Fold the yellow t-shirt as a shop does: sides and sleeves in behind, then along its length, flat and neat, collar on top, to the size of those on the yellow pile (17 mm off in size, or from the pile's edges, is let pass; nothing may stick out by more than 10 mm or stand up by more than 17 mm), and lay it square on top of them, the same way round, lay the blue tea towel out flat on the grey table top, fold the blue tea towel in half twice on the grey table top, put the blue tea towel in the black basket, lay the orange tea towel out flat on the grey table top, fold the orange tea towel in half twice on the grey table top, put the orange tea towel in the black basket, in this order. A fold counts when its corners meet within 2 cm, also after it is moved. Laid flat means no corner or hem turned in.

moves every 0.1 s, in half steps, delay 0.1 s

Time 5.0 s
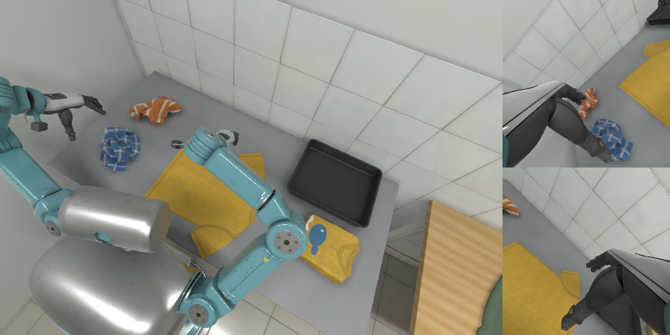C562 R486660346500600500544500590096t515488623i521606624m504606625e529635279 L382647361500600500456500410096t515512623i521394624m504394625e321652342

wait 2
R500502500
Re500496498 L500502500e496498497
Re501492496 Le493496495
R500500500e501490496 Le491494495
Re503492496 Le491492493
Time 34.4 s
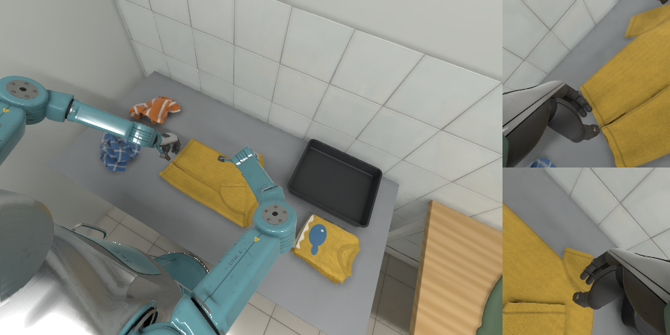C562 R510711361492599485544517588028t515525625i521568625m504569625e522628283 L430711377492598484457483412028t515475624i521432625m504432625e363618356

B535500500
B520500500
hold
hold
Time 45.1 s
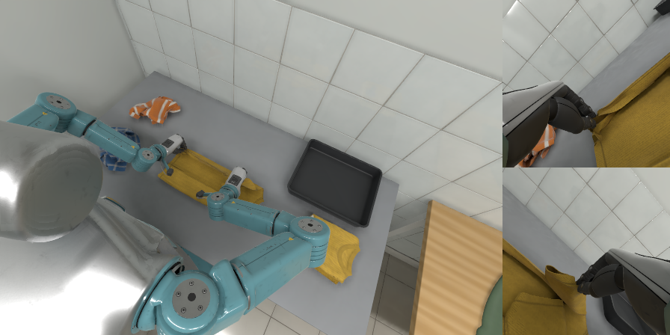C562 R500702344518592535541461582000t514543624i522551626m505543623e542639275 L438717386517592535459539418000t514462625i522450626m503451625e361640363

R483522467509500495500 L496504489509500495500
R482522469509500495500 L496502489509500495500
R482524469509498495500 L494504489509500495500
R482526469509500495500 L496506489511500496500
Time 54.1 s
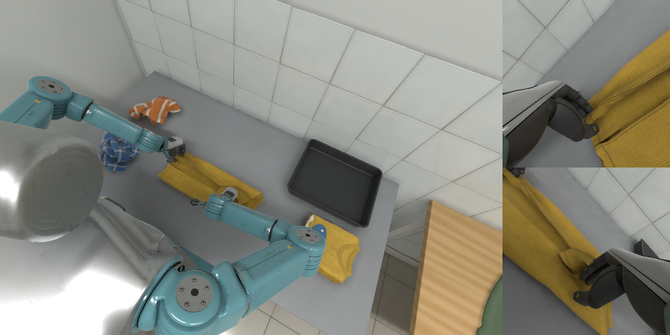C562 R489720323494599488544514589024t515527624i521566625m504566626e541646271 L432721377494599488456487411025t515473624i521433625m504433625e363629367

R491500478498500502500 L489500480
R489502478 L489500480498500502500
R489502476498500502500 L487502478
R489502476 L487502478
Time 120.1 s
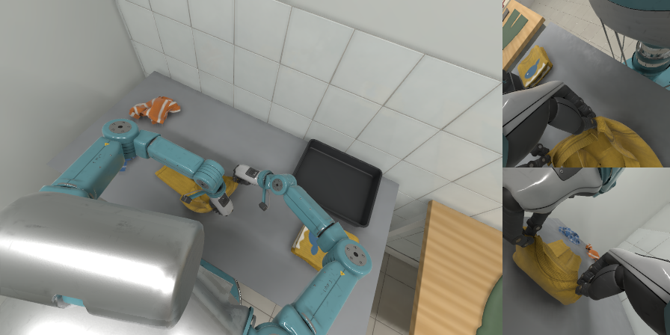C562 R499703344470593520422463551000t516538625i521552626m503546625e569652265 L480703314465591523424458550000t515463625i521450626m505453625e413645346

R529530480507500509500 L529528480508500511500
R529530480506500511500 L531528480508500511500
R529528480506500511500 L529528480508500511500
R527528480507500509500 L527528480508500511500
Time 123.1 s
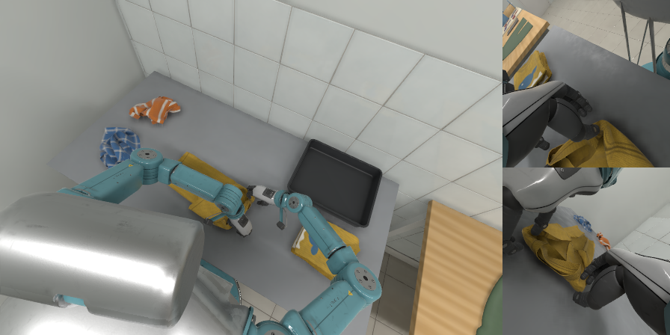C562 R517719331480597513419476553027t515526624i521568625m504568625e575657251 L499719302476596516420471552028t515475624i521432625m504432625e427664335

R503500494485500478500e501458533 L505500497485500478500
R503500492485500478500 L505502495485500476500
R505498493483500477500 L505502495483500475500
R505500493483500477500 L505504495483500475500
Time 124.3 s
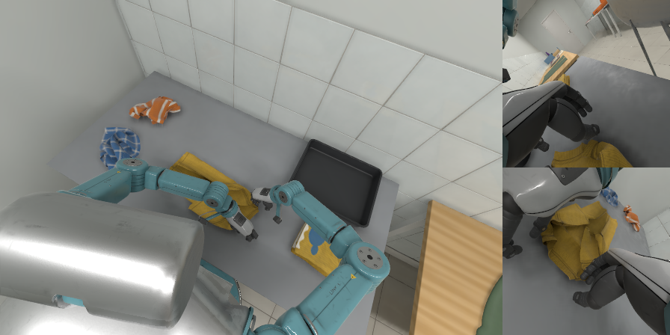C562 R525720325513599491418516554027t515526624i521568625m504568625e575644261 L507720296511599493417513554028t515474624i521432625m504432625e413673331

R518502487498500498500 L518502487498500498500
R518502488498500498500 L516500490498500498500
R518502490 L511500494498498498500
R515500492500502500500 L507500497
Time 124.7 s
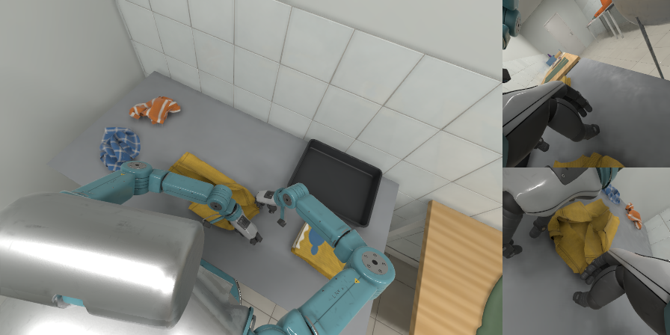C562 R529720322515598490418518554027t515526624i521568625m504568625e577643259 L511721293513599491417516554028t515474624i521432625m504432625e417674329

R513494494502504502500 L502494500502494502500
R513486496505506507500 L502488502503490507500
R514480498505506509500 L501482504505490509500
R514474498505506507500 L501476506505490509500
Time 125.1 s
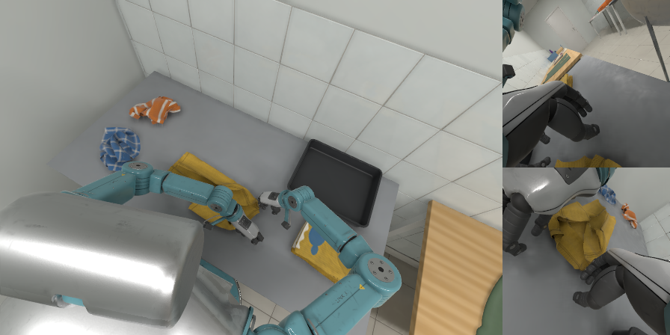C562 R532718321512599492419514557027t515526624i521568625m504568625e579643255 L512719293511599493414513550028t515474624i521432625m504432625e418674329

R514468500505508507500e515482478 L501470508505490507500
R514462502507508507500e515480478 L501466510503490507500
R514456504507506507500 L498462514503490508500
R512452504505506509500 L496458516505490509500
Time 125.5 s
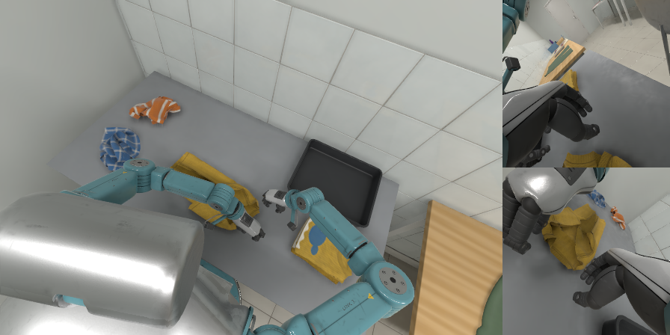C562 R534712321507600495421508561027t515526624i521568625m504568625e582640250 L512714295506600496411507544028t515474624i521432625m504432625e420672330

R509452505505506509500 L494460515505490507500
R509456505505506507500 L494462515503492507500
R507468505503504505500 L494470513501494504500
R505478505502502502500 L497480510502496502500
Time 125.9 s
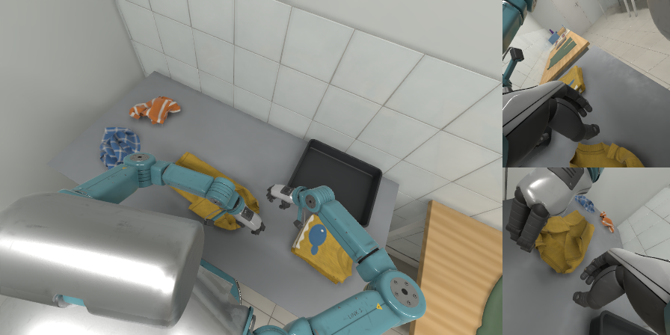C562 R537702322501600500424501565027t515526624i521568625m504568625e585637245 L510704299501600500407501537028t515474624i521432625m504432625e421668333

L497490506
R500496500
hold
hold
hold
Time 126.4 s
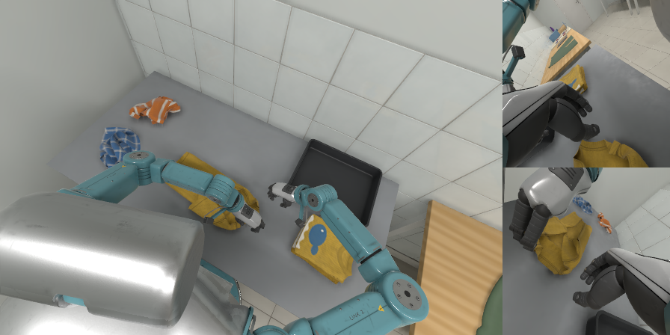C562 R537699322500600500425500566027t515526624i521568625m504568625e585636245 L510702300500600500407500536028t515474624i521432625m504432625e421666334

R499500504 L501500504 B499500499
R498500512 L501500510500498502500 B497500496
R497500520500498500500 L498500516500496500500 B494500493
R494500525500496500500 L497500520500496500500 B492500491
R491500531500494500500 L496500526500496500500 B491500489
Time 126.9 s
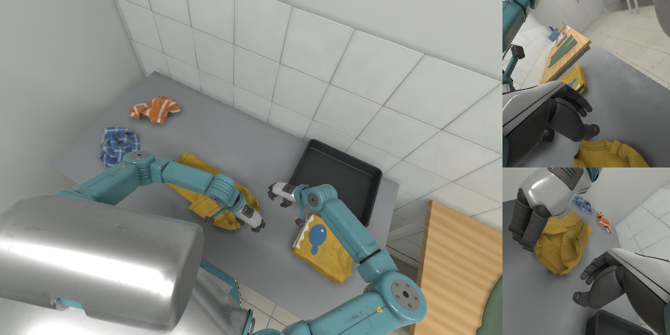C562 R537700323500600500425500566027t515526624i521568625m504568625e584636244 L510702300500600500407500536028t515474624i521432625m504432625e422666334

R490500537500494500500 L497500532500494500500 B489500487
R492500541500494500500 L496502538500494500500 B487500485
R491500545502494500500 L494500540500494500500 B486500483
R489500549502494500500e477500549 L494500542500492500500 B485500482
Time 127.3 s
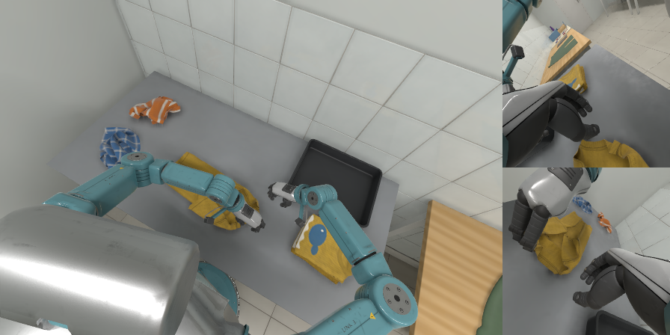C562 R537700323500600500425500566027t515526624i521568625m504568625e579637243 L510702300500600500407500536028t515474624i521432625m504432625e421665332

R488500551500492500500 L496500544500492500500 B485499482
R488498551500492500500 L496500544500492500500 B485499482
R489500549500494500500 L496500544500492500500 B485500482
R489500549500494500500 L494500542500492500500 B485500483
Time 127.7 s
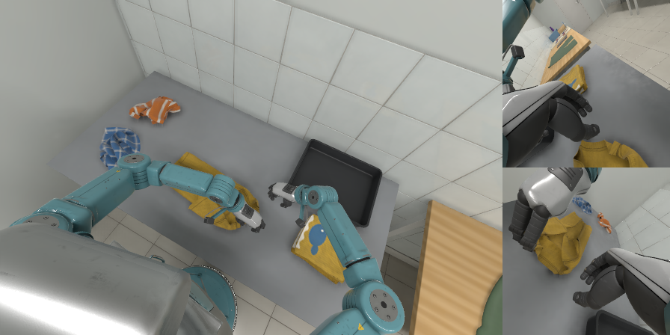C562 R537699322500600500425500566027t515526624i521568625m504568625e571638240 L510702300500600500407500536028t515474624i521432625m504432625e420664329

R489500547500492498500 L494500540500494500500 B486500484
R492500543500494498500 L497500536500494500500 B488500485
R492500537500496500500 L497500532500494500500 B489500486
R493502531500496500500 L498500528 B490500489
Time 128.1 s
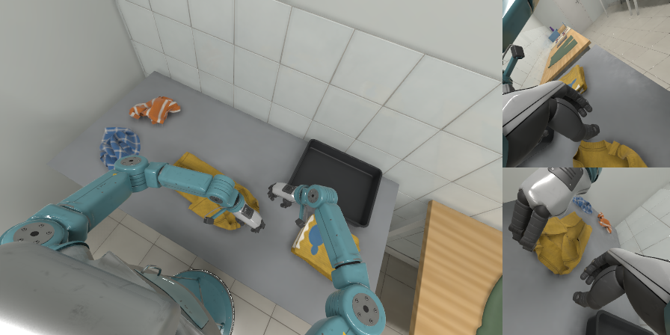C562 R537699322500600500425500566027t515526624i521568625m504568625e562639239 L510702299500600500407500536028t515474624i521432625m504432625e419663327

R494500525502496500500 L497500522502496500500 B492500491
R497500518 L498500516 B495500493
R498500512500498500500 L501500510500498500500 B497500496
hold
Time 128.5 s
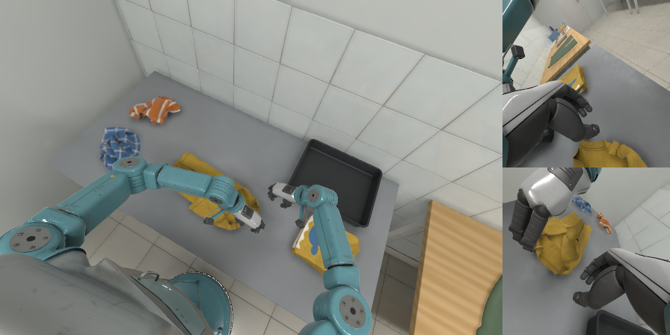C562 R537699322500600500425499566027t515526624i521568625m504568625e556640239 L510702299500600500407499536028t515474624i521432625m504432625e419662326

R500500502
hold
hold
hold
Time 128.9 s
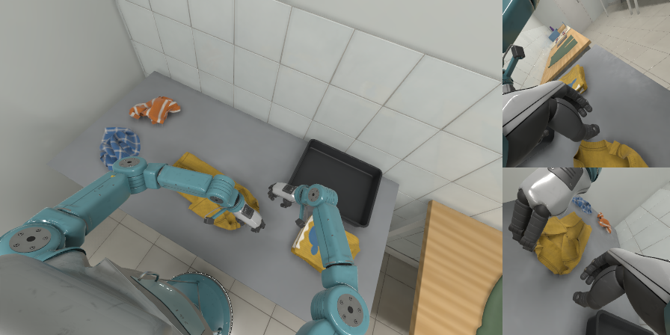C562 R537700322500600500425500566027t515526624i521568625m504568625e555640239 L510702300500600500407500536028t515474624i521432625m504432625e419662326

L495500507
L487500516500498500500
L476502529500494500500
L464504541500492500500
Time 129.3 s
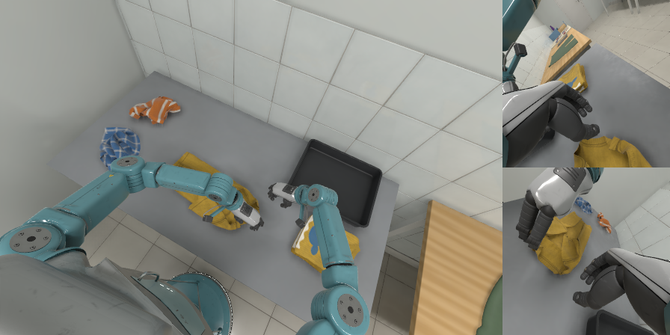C562 R537700322500600500425500566027t515526624i521568625m504568625e555640239 L508702302500600500406500535028t515474624i521432625m504432625e417662326

L458506548500492500500
L458508550500492500500
L460510551500490500500
L462512551500490500500
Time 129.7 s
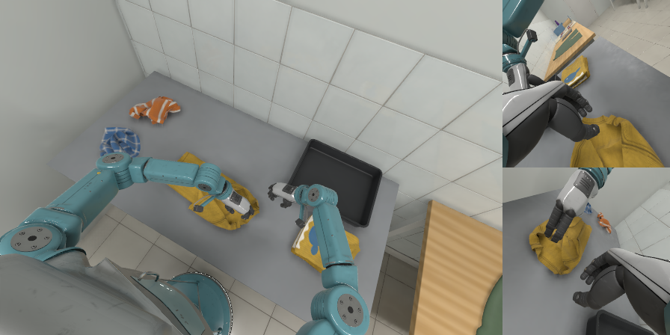C562 R537700322500600500425500566027t515526624i521568625m504568625e555640239 L499703312500600500404500529028t515474624i521432625m504432625e407661328

L465514547500492500500
L465516545500492500500
L467520546500492500500
L469528544500492500500
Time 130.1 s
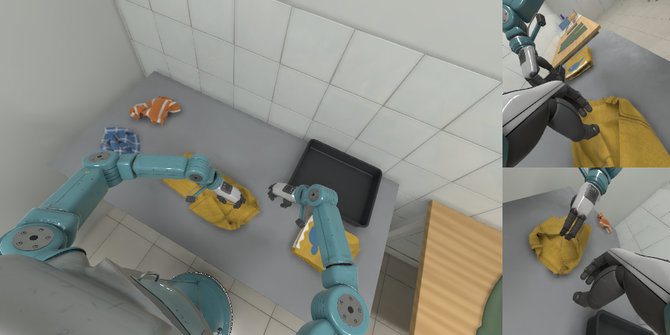C562 R537700322500600500425500566027t515526624i521568625m504568625e555640239 L492707322500600500403500523028t515474624i521432625m504432625e398660328

L474536539500492500500
L479540535500492500500
L486532526500494500500
L492520515
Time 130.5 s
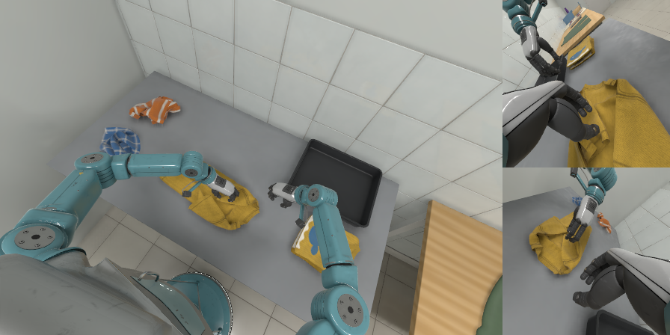C562 R537700322500600500425500566027t515526624i521568625m504568625e555640239 L486714330500600500401500517028t515474624i521432625m504432625e393661327

L495510505
hold
hold
hold
L502502498
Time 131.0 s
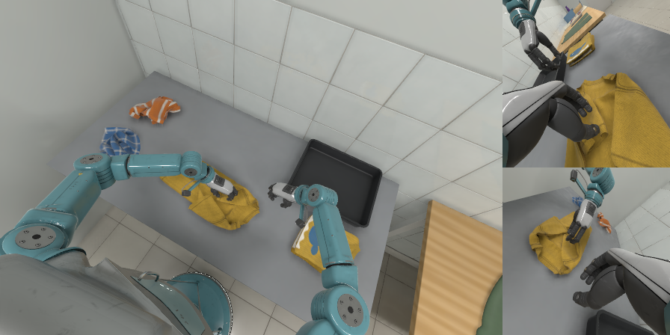C562 R537700322500600500425500566027t515526624i521568625m504568625e555640239 L486716332500600500401500516028t515474624i521432625m504432625e392662327

L502506498
L502512498
L504516499
L504516499
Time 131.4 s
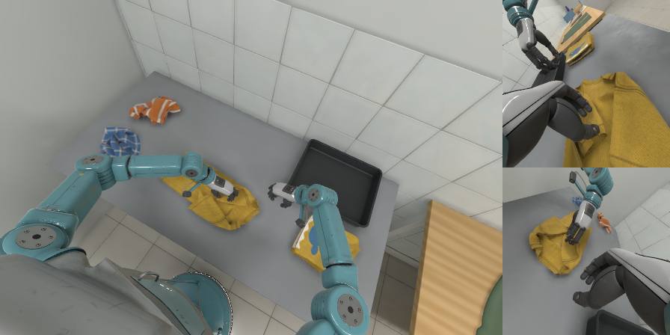C562 R537700322500600500425500566027t515526624i521568625m504568625e555640239 L486718331500600500401500517028t515474624i521432625m504432625e392662327

L502516498
L502516498500498500500
L504516499
L504512499
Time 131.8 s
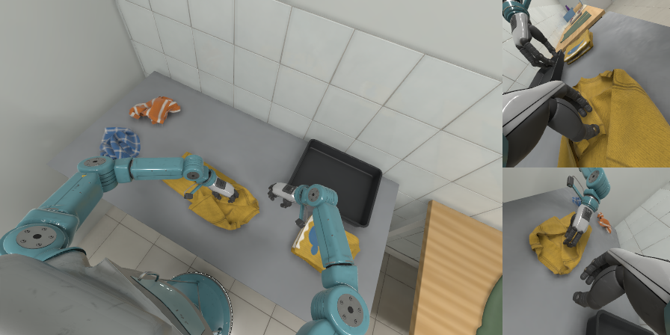C562 R537700322500600500425500566027t515526624i521568625m504568625e555640239 L487721331500600500401500516028t515474624i521432625m504432625e393664326

L502510498
hold
hold
hold
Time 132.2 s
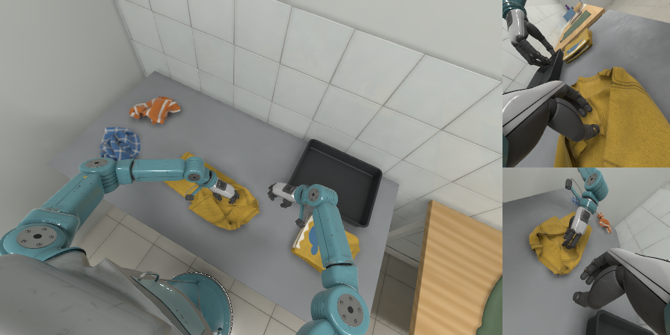C562 R537700322500600500425500566027t515526624i521568625m504568625e555640239 L487723331500600500401500516028t515474624i521432625m504432625e394665325

L502500500t500495500i500505500m500505500
L504500501
L504500499t500495500i500505500
L504500499t500495500i500506500m500505500
L504500499t500495500i500505500m500505500
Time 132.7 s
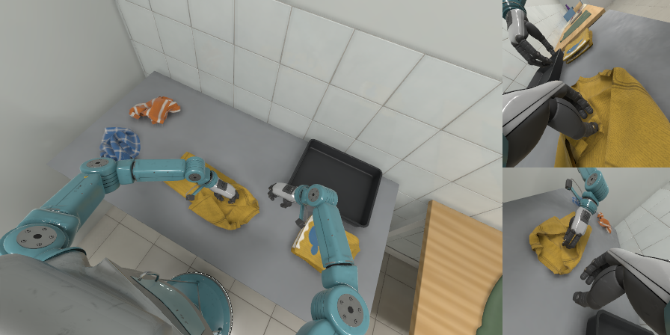C562 R537700322500600500425500566027t515526624i521568625m504568625e555640239 L488723331500600500401500516019t515470625i521436625m504436625e395665325

L506500499t500495500i500506500
L506500499t500495500i500506500m500505500
Lt500495500i500506500m500505500
L502500500t500495500i500506500m500505500
